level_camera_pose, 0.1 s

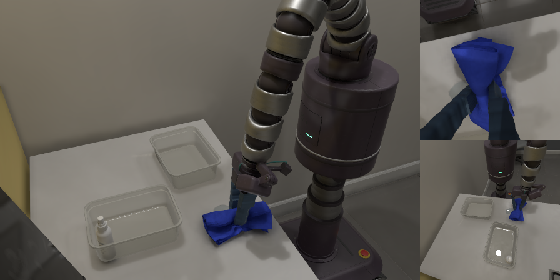R 70 802 769, -16 99 -5, 32 0 -95, 22. Camera 835, -1 57 82, 100 2 0
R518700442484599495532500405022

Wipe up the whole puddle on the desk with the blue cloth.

R518701442484599495533500405000
